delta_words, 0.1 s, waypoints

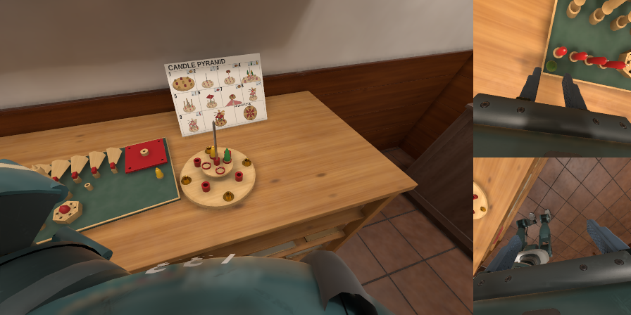R 402 22 138, 0 100 0, 92 0 -39, 110. L -670 466 156, -13 94 32, 93 0 38, 36. Base. Head 23 46. Camera 557, 0 72 70, 100 0 0

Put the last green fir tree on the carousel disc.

R left 1 L left 1 down 22 away 5 B500500500 E499500
